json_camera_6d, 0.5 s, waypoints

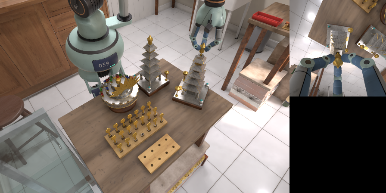R 216 -186 653, 3 65 76, -66 -55 50, 18, tips 0 -16 146, 15 8 146, -15 8 146. Base. Camera 655, -3 -65 -76
{"arm": {"position": [0.216, -0.186, 0.653], "rotation": [-0.748, 0.517, -0.417, -0.663, -0.553, 0.505], "gripper": 0.018, "thumb": [0.000, -0.016, 0.146], "index": [0.015, 0.008, 0.146], "middle": [-0.015, 0.008, 0.146]}, "base": [0.000, 0.000, 0.000]}

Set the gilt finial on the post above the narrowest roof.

{"arm": {"position": [0.216, -0.177, 0.663], "rotation": [-0.748, 0.519, -0.413, -0.663, -0.558, 0.499], "gripper": 0.003, "thumb": [0.000, -0.007, 0.142], "index": [0.005, 0.001, 0.141], "middle": [-0.003, 0.002, 0.140]}, "base": [0.000, 0.000, 0.000]}
